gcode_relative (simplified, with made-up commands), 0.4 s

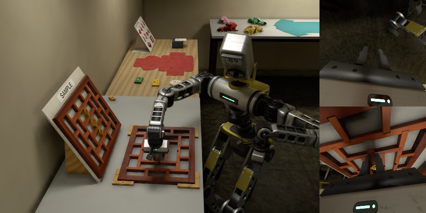R 520 -78 57, -24 -24 -94, 71 -70 0, 15. L 289 321 97, 0 0 -100, -92 -40 0, 29. Base. Camera 1312 917 1028, -56 -68 -48, -77 64 -2

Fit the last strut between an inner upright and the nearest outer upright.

T1 G91 G1 X3.1 Y9.1 Z-3.0 A0.0 B0.0 C0.0 S0.0
